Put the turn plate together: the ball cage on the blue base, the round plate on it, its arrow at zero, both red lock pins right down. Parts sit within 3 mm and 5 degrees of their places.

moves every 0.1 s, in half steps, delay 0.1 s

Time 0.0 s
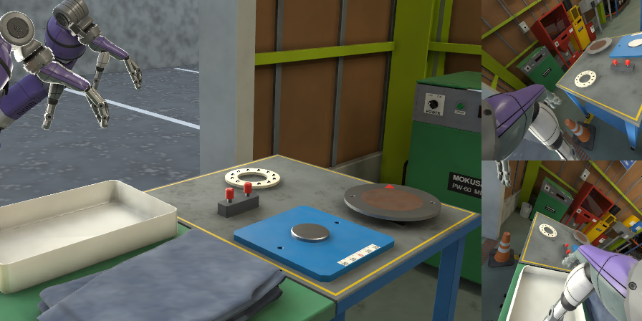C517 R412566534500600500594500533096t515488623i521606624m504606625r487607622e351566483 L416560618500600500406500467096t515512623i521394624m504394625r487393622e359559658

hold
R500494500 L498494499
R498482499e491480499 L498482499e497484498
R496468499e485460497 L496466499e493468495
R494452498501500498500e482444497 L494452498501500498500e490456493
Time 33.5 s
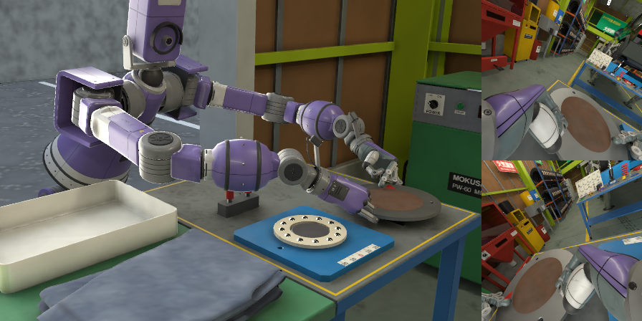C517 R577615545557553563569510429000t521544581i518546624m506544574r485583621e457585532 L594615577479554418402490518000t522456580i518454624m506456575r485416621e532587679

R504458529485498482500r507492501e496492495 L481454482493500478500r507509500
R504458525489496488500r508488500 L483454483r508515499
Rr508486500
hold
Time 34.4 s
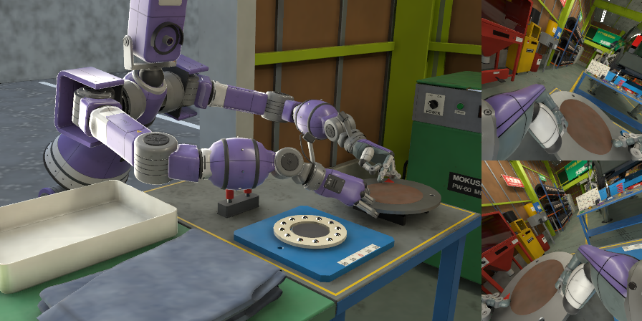C517 R577612546563553556567499426000t521544581i518543623m506544574r481584622e455585530 L593612576488553416401500514000t522457580i518455623m506456575r482418622e532586683

R491442520495502494500 L480442473497516493500
R469442505495506494500 L459442457496520492500e508478479
R446462489493506495500 L438460439499520492500e506486475
R432476479493508495500 L427474427499522492500e505492469
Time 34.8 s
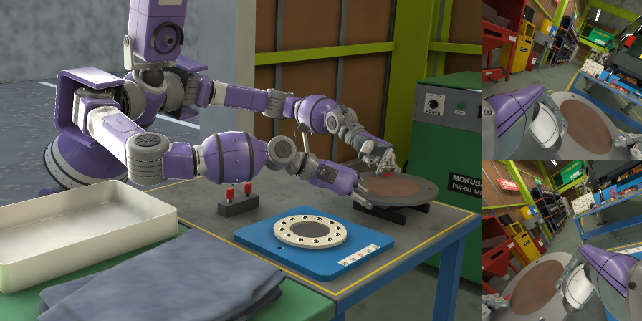C517 R572606544567553552561499421000t521544581i518543623m506544574r481583622e452585528 L590606573483553417402501521000t522457580i518455623m506456575r482418622e532584682

R430478478495508494500 L424476424497522493500
R428478477496508495500e434502468 L421478425496524495500
R430480478495508497500e436496472 L421478428497524493500
R433480477493508495500e438496476 L420480426497524493500
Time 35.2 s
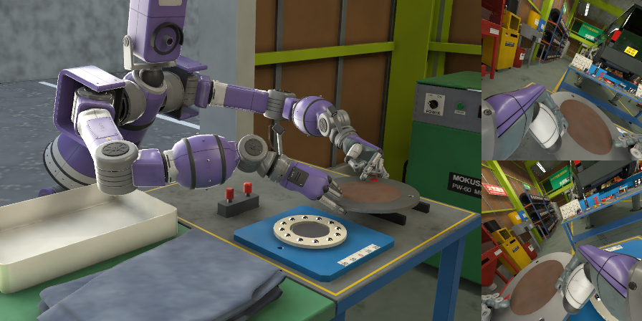C517 R556606534573553544552499414000t521544581i518543623m506544574r481583622e437587519 L577606561473553419405500532000t522457580i518455623m506456575r482418622e533584676

R432482474493508495500 L418480425497522493500
R434480476495508497500 L421478425496522495500
R434480476495508497500 L418478425495524494500
R436480477493506495500 L420478426496524492500
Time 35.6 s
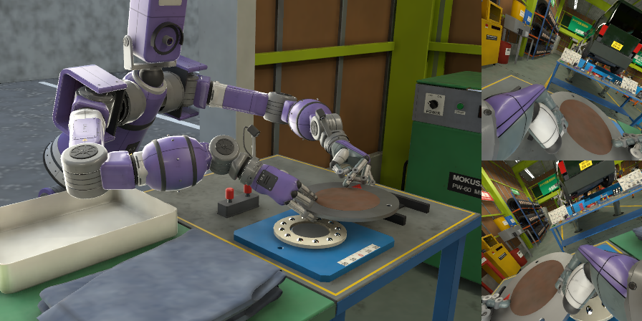C517 R541606525577553535541499409000t521544581i518544623m506544574r481583622e422587515 L564606549464553423409500542000t522457580i518455623m506456575r482418622e533584668

R437482475493506495500e438486491 L420480426497522493500e494494442
R444480478495506497500 L425478433496522495500e493492444
R455482483494504498500 L431480442496520495500e491496450
R465482490492502497500 L440480450495516494500e491496457
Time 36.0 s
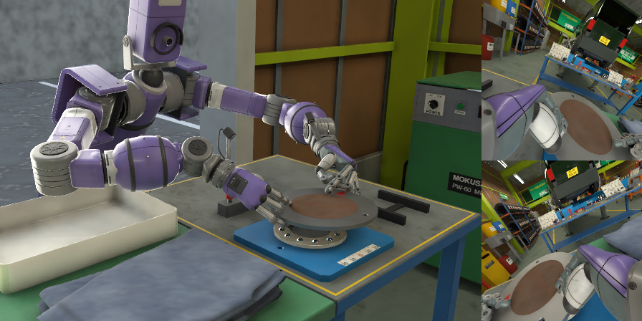C517 R526605516580553527532499405000t521544581i518544623m506544574r481583622e407585513 L553605537456553428415500552000t522457580i518455623m506456575r482418622e532585658

R476482496492500497500 L447482458495514494500
R492482504 L459480471
R505482513 L471480482496510495500
hold
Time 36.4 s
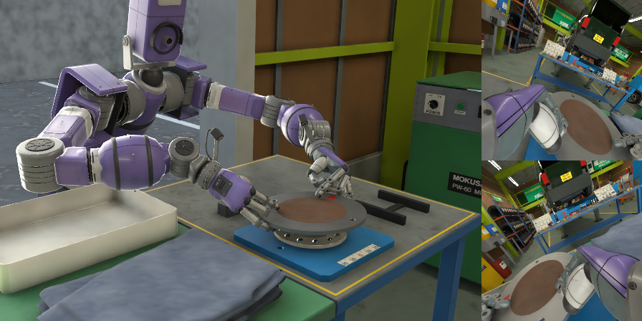C517 R520606512582553523527499404000t521544581i518544623m506544574r481583622e400584513 L547606532453553429417501556000t522457580i518455623m506456575r482418622e531585653

hold
hold
R510496514 L474494484
R510508510 L475506483
R507516507 L479514485
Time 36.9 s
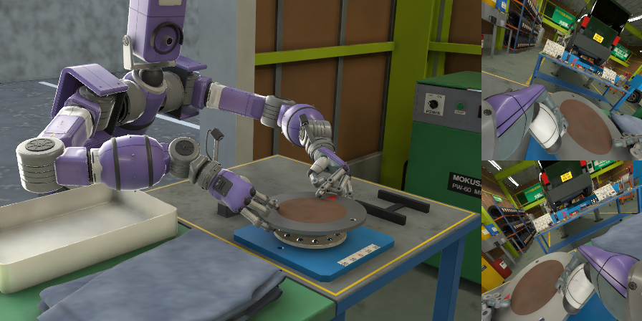C517 R520606512582553523528499404000t521544581i518544623m506544574r481583622e400584513 L547606532453553429417501556000t522457580i518455623m506456575r482418622e530585653

R506510509495492497500 L485510490
R499504504500492500500 L493504495500508500500
R494498498506492502500 L502496501504508505500
R490498493513492506500r506491499 L509492504510508510500
